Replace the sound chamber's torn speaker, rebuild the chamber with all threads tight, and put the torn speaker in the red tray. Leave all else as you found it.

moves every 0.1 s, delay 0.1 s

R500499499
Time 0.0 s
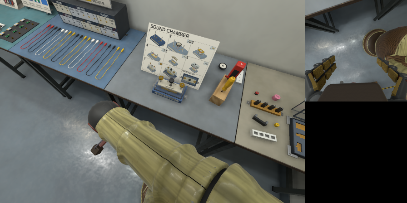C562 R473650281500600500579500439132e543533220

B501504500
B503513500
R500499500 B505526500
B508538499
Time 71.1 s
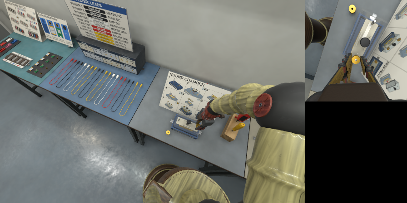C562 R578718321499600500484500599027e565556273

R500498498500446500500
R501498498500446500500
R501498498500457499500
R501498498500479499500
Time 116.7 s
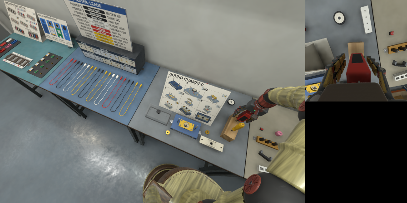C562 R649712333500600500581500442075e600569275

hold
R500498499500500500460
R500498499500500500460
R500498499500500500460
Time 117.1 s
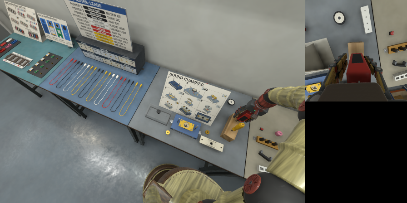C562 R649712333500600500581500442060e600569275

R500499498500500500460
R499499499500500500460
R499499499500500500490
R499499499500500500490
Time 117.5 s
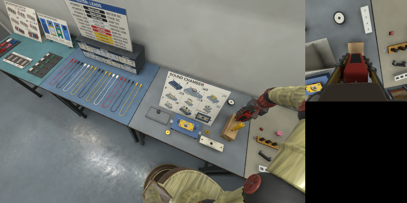C562 R649712333500600500581500442041e600569276

R500498498500500500490
R500493498
R500485499
R500472499
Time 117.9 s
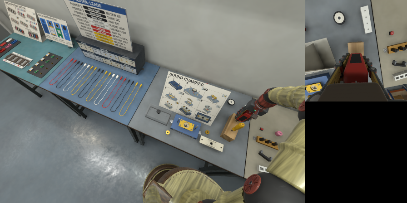C562 R649712333500600500581500442041e600569275

R499462499
R499458498
R497460498
R491466497
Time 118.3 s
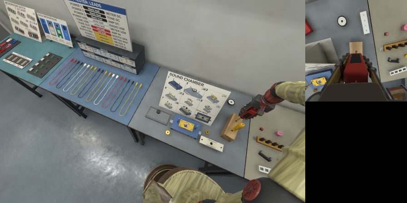C562 R649698333500600500581499442041e596561271

R483471496
R471477494
R461480493
R454483491
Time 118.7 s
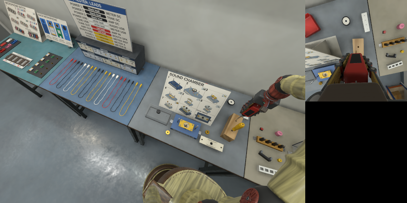C562 R642686332500600500581499442041e588553265

R451485490
R450488490
R450489490
R450488490
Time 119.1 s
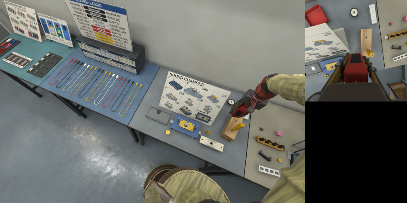C562 R619680328501600500581499442041e573543257

R450487490
R452488490
R454489491
R459493492
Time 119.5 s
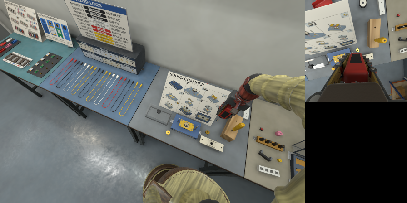C562 R600676325501600500581499442041e565539251

R464496493
R469502493
R472506494
R475512495501500501500
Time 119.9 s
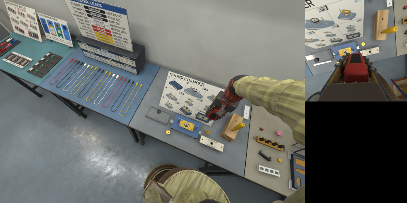C562 R584675322501600499581499442041e559537247

R479516495
R483521495
R486526496
R490530497
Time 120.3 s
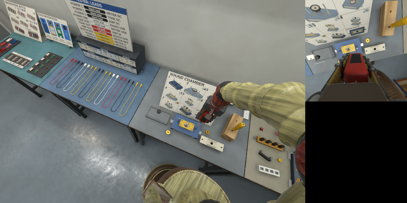C562 R575683320501600500581499442041e557538249

R494532497
R497527498
R498519498
R499507498
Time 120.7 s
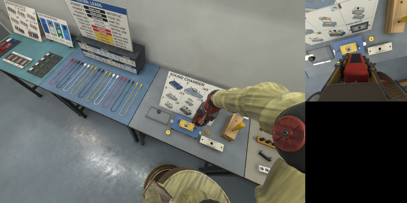C562 R571697320500600499581499442041e558544258

R500500498
hold
hold
R500501499
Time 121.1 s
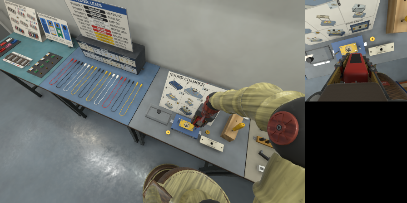C562 R571700320500600500581500442041e558545259

R499503498
R499503498
R500502499
R500503498
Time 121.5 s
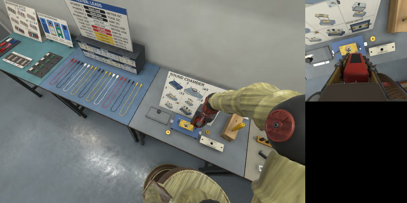C562 R571702320500600500581500442041e558546260

R500504497
R500506497
R500507497
R500507497
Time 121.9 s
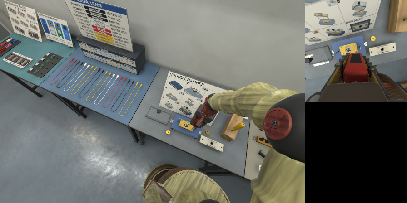C562 R571703320500600500581500442041e559547262

hold
hold
hold
hold
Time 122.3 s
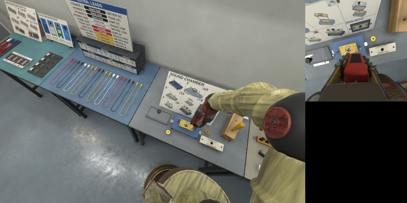C562 R571703320500600500581500442041e559547263

hold
hold
hold
hold
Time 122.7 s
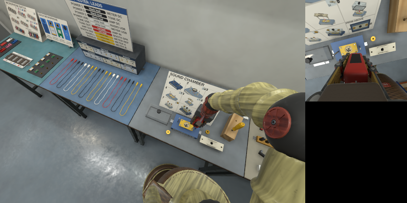C562 R571702321500600500581500442041e559547263

hold
hold
R500508497
hold
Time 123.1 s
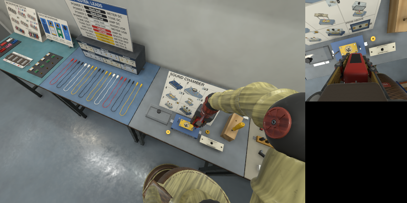C562 R571702321500600500581500442041e559547263

R500508497
hold
R500507496
hold
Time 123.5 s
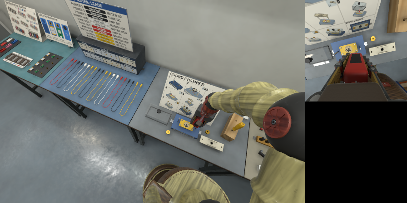C562 R571702321500600499581500442041e559547263

hold
R500508497
hold
hold
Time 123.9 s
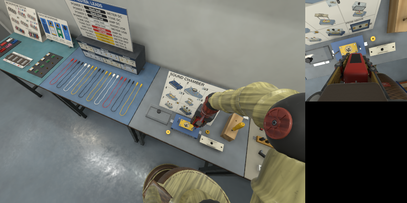C562 R571702321500600500581500442041e559546263

hold
hold
hold
hold
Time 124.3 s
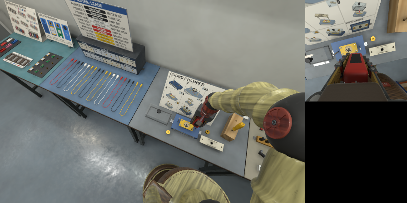C562 R571702321500600500581500442041e559547263

R500503496
R500498496
R500495497
R500493497
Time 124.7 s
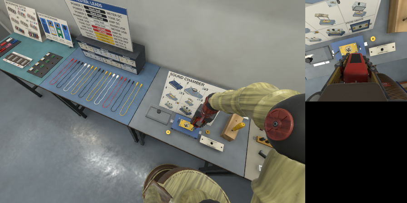C562 R571702320500600500581500442041e558546261

R500492498
R501492500
R502493502
R503493505
